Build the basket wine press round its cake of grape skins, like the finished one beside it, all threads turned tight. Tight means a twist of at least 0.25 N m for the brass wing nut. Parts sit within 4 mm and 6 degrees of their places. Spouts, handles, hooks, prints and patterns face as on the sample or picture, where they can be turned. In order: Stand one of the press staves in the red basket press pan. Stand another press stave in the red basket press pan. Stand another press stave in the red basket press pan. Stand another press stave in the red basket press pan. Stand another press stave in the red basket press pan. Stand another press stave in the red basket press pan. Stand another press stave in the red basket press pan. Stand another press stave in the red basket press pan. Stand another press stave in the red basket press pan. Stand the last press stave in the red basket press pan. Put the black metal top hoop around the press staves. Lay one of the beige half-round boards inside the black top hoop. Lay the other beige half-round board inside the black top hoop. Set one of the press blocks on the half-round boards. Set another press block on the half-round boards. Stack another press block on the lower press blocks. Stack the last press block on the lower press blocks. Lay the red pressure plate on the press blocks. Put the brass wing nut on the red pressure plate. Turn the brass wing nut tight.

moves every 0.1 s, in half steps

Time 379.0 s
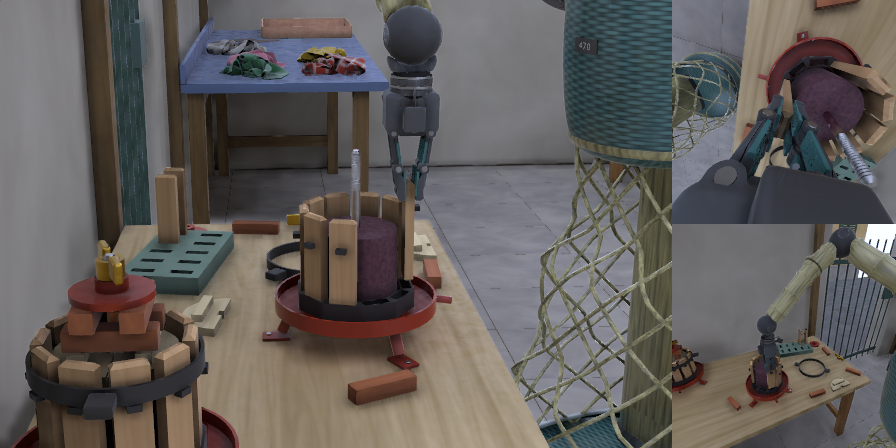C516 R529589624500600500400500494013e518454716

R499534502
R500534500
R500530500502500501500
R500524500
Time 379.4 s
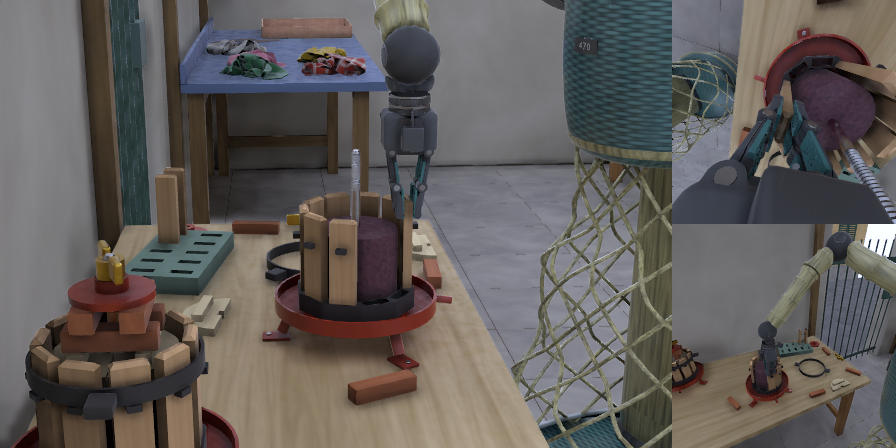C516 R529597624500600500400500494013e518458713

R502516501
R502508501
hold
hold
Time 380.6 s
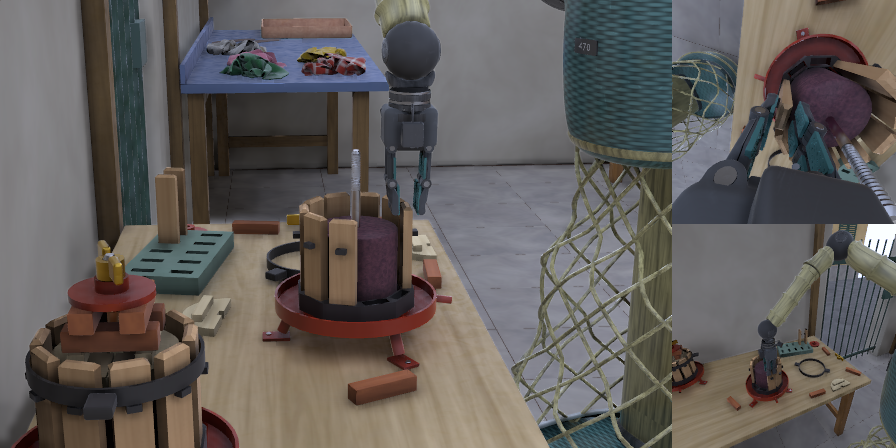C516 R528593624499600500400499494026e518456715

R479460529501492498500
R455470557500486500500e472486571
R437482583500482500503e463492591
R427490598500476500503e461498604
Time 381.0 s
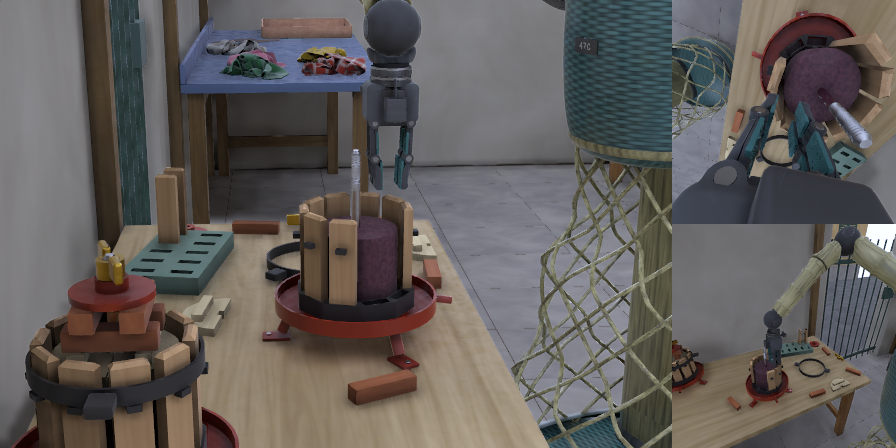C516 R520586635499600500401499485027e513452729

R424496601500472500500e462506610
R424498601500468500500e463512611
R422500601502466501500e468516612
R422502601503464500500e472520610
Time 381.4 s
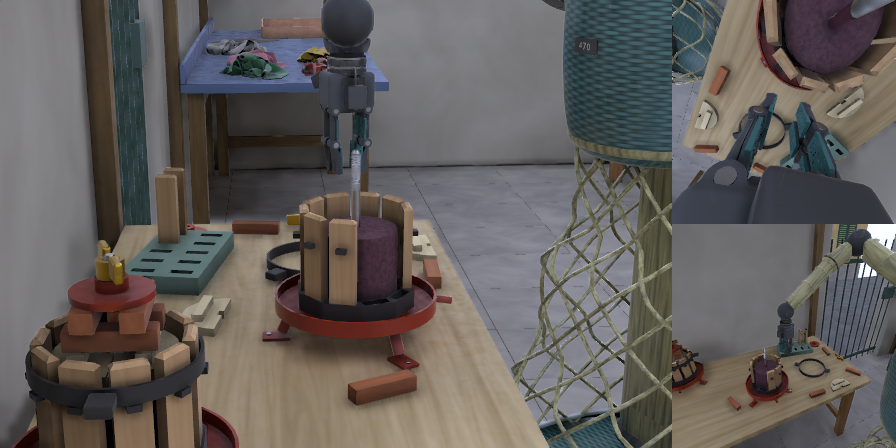C516 R503585657499600500408499462029e505454753

R418502599503462500504e477524609
R414500594500460500500e482526605
R411500589500460500504e486530600
R406500585502460501500e490532588
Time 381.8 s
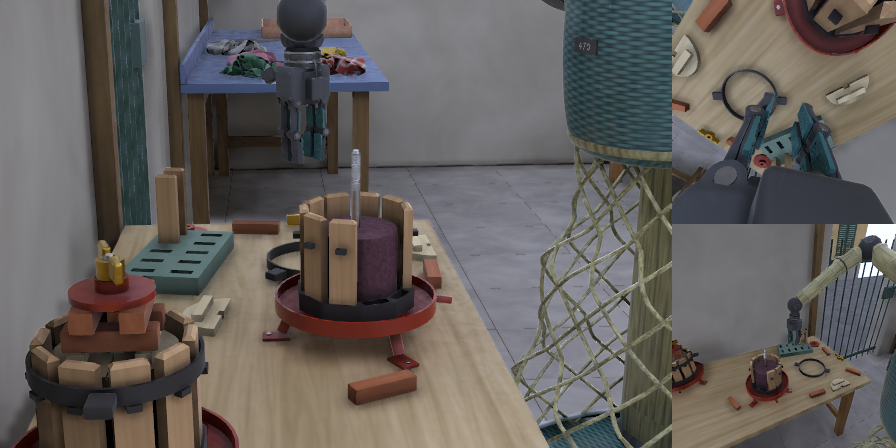C516 R484586678500600499423500437034e501460777

R404502581502460501500e492536580
R400500576502460501500e494538571
R396500571502460501500e494538561
R393500569502462501500e494538550
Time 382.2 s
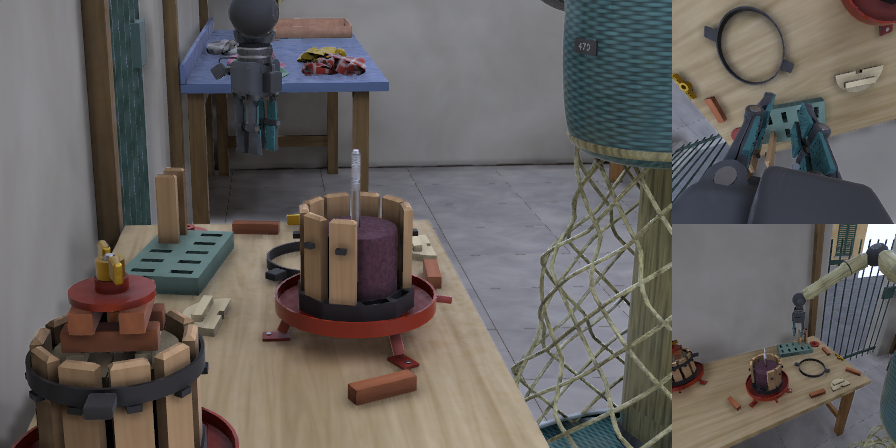C516 R462586695500600500445500416034e499469793

R391500565500464500500e494538540
R390502562500464500500e494538530
R390506562500466503500e492538521
R393514562500470503500e489542512
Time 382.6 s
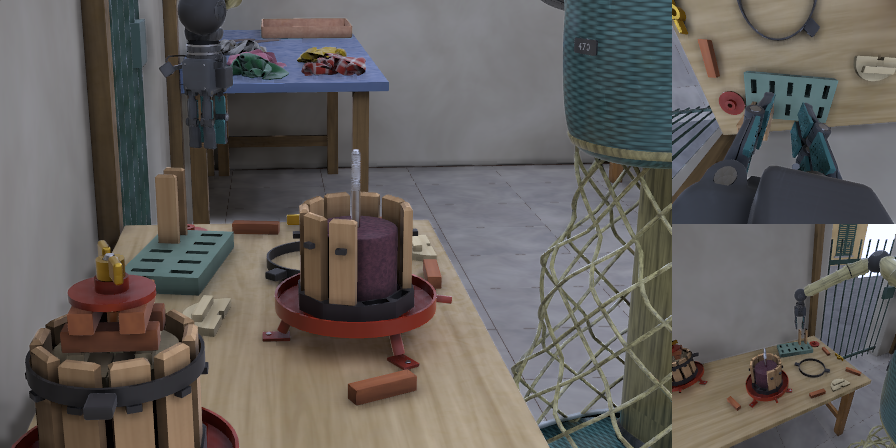C516 R438586709501600500469500405034e498478800

R402522556500476503500e488542504
R420532544500480503500e486542495
R445540530500486503500
R468540514500490503500
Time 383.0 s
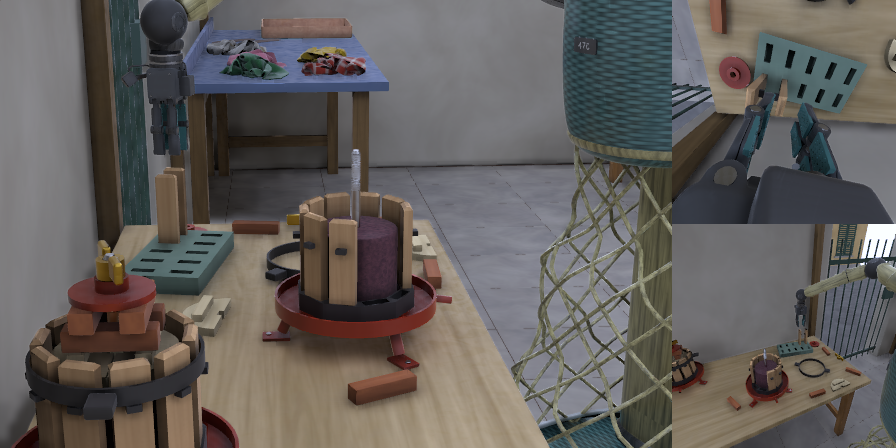C516 R420593719501600500484500401034e495487801

R489530502502494501500
R498514499
R502502497
R502498497499500502500
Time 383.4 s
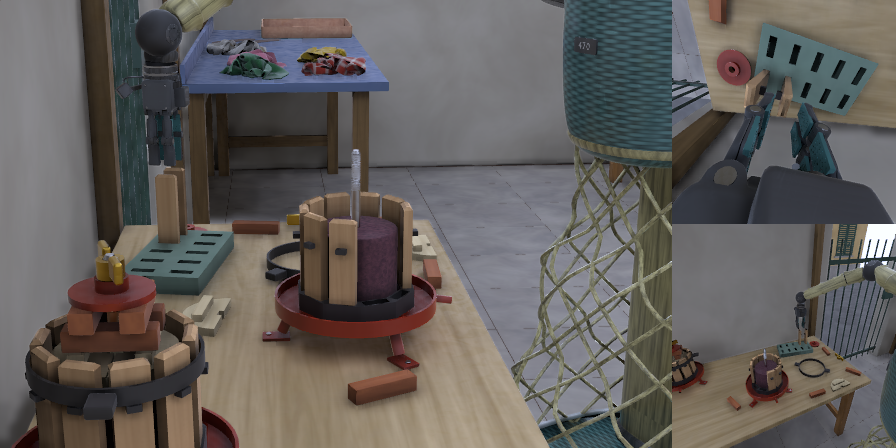C516 R419597720500600501487501401034e494489799

hold
hold
hold
hold
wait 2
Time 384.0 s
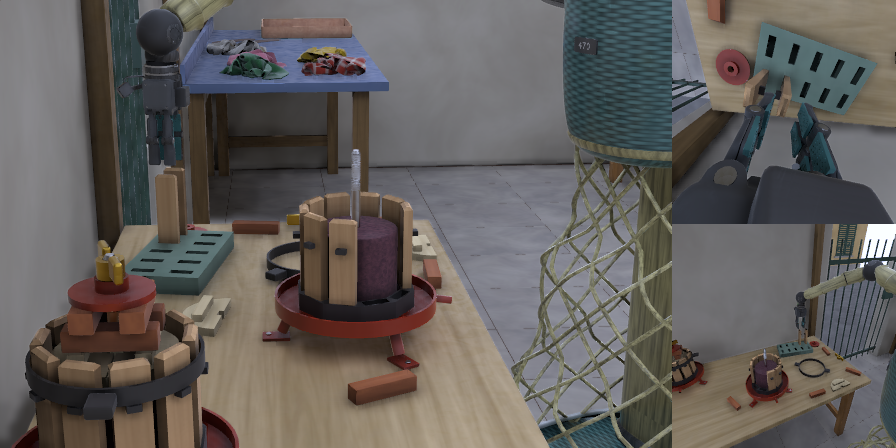C516 R419597720500600500487500401034e495489799

R501518498
R502536497
R501548498
R500546500500502500500e495526494
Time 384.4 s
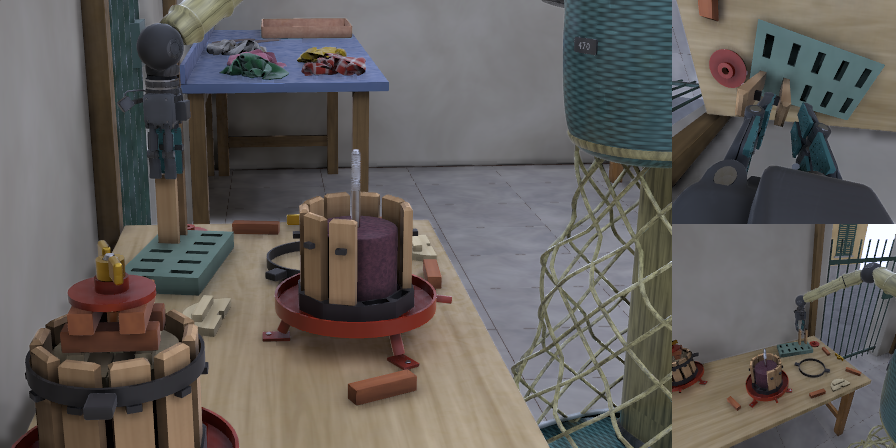C516 R419605719500600500487500401034e494492797

R502538501e493528495
R502528501
R501514498
hold
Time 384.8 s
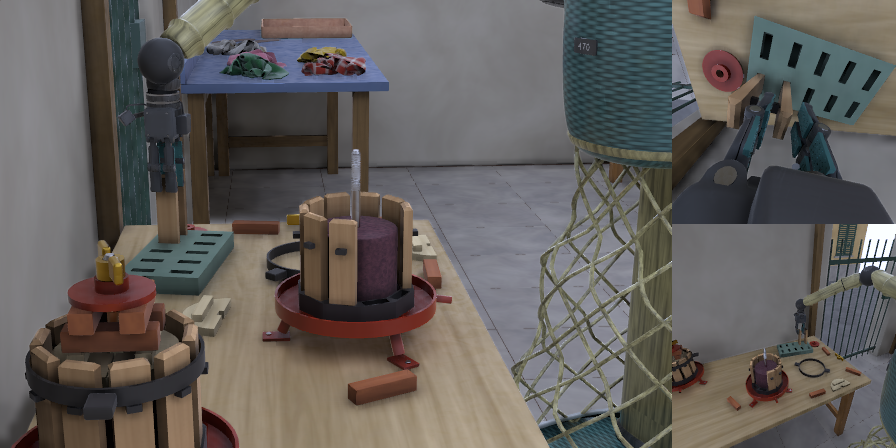C516 R419611719500600500486500401034e493496797

hold
R502498501500500500466
hold
hold
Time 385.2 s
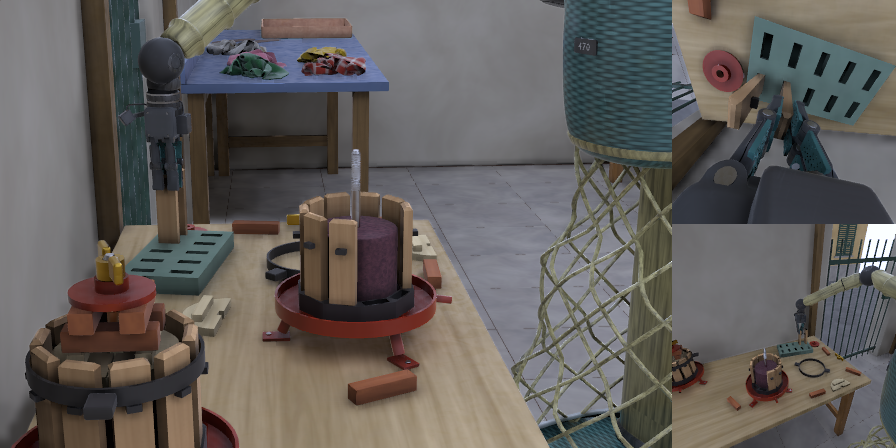C516 R419610720500600500486500401013e493496797

R501498498
hold
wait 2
R501478498
R501458498
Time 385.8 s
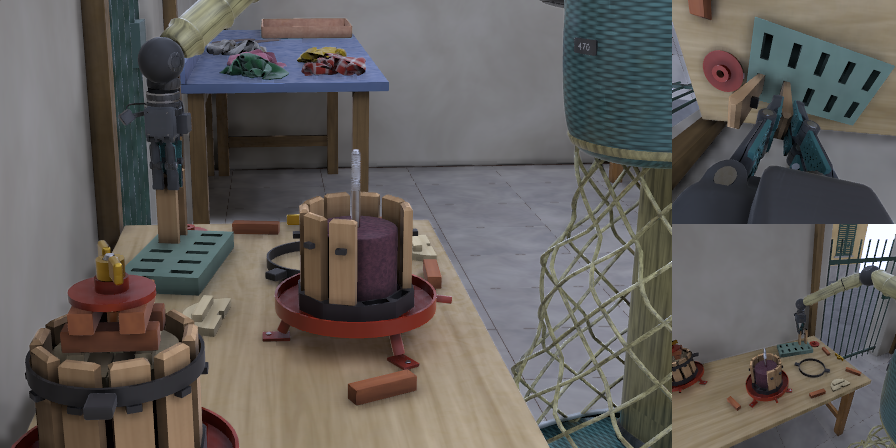C516 R419609719500600500486500401013e493495797

R505436496500502500500
R513426495500506500500
R538422485500512500500e515450520
R563428473501516498500e518450523
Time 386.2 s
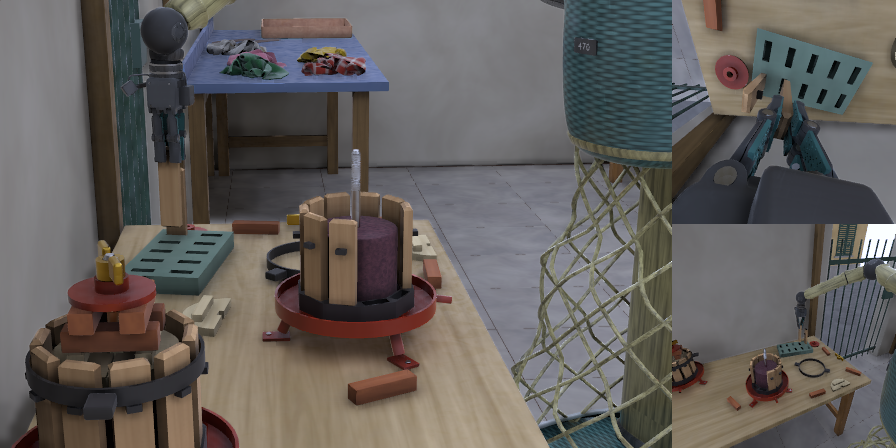C516 R423594718500600500481500402013e496486800

R585434462501522498500e521444519
R601440456501526498500e521440512
R611448453500530500500e521440508
R615454451500532500500e520444499
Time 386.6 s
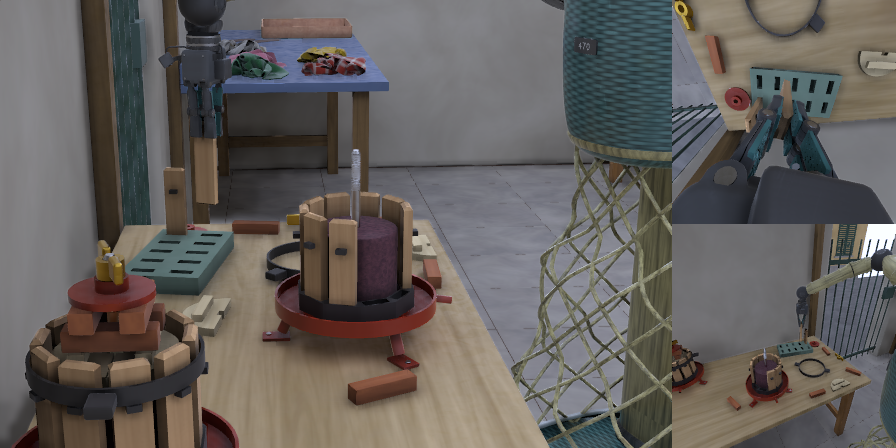C516 R443581710499600500463500407013e500473804

R615458451500534497500e520444492
R616458450500538497500e519446487
R616460447500540497500e518446478
R614458446500540497500e519444469
